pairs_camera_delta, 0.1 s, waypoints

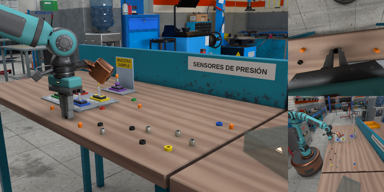R -241 56 933, 2 97 25, -77 -15 62, 16. Camera 296, -2 -97 -25

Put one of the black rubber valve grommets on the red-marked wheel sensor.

position x=-1 y=+0 z=-1 rotation rx=-0.1 ry=-0.2 rz=-0.2 grip=-3
